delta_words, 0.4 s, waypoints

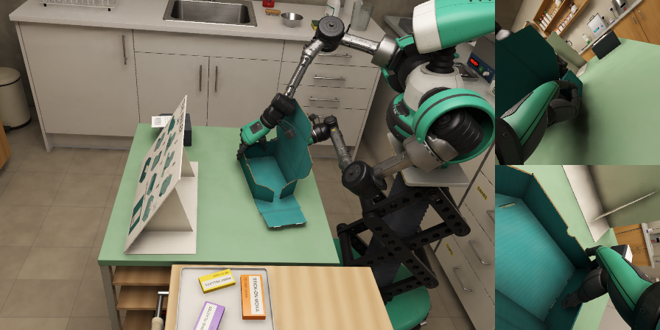R 90 832 1184, 4 94 33, -91 17 -37, 58, tips 16 -4 125, 20 98 125, 6 40 64, -10 38 58, -21 37 54. L 194 874 1231, -48 86 -18, 82 51 26, 0, tips 33 -78 94, 29 -111 121, 5 -40 64, -10 -37 59, -22 -37 54. Base. Camera 1683, 5 60 80, 100 -9 0

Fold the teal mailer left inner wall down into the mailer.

R down 1 away 2 tipaway 0 open 2t493497499i500498500m500500500r500500500l501499501 L left 7 near 5 ccw 1t500500500i495501500m499500501r500500500l500500500 B500500500
